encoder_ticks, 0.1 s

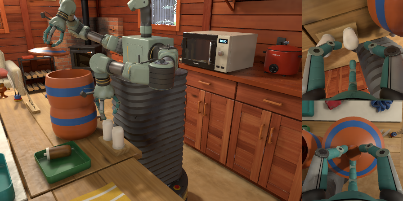R joints 116 58 -72 116 -133 128 -50, 476 -295 429, 54 2 -84, -39 -88 -27, 28, tips 0 -21 145, 21 13 146, -17 11 145. L joints 89 51 -87 124 -115 105 -32, 384 195 154, -10 -12 -99, 31 -95 9, 58, tips 0 38 146, 31 -19 146, -32 -18 146. Torso joints 315. Base. Camera 794 1104 579, -55 -76 -35, -81 59 0
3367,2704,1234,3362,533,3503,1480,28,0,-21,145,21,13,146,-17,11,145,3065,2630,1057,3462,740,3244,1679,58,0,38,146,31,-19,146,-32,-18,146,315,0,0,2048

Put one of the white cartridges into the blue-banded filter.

3370,2703,1234,3362,533,3505,1480,13,0,2,133,-21,-7,110,23,-8,109,3018,2630,1040,3468,702,3205,1699,35,0,25,144,17,-10,142,-17,-10,142,315,0,0,2048
